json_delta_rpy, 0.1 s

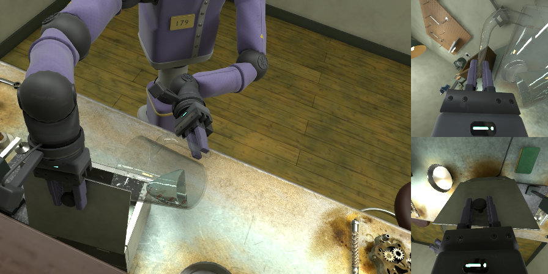R 487 -367 296, 32 -7 -94, -55 -83 -12, 25. L 456 -133 282, 97 -21 13, -2 -61 -79, 10. Camera 754 -333 802, -49 34 -80, 39 91 15

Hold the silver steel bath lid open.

{"right": {"grip": 0.00}, "left": {"position": {"x": 0.2, "y": 2.5, "z": -2.5}, "rotation": {"roll": -1.4, "pitch": 0.3, "yaw": 0.2}, "grip": 0.00}}
